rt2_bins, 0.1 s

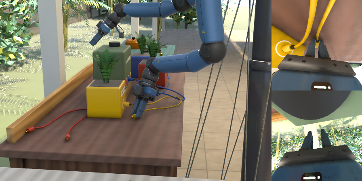R 779 111 1084, 55 38 -74, -57 82 0, 30. L 307 305 838, 3 49 -87, -100 5 0, 16. Base. Camera -718 1469 1361, 64 -72 -26, -75 -66 -1

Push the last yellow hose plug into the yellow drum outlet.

0 128 128 128 128 128 128 174 130 125 140 127 124 121 255 128 128 128
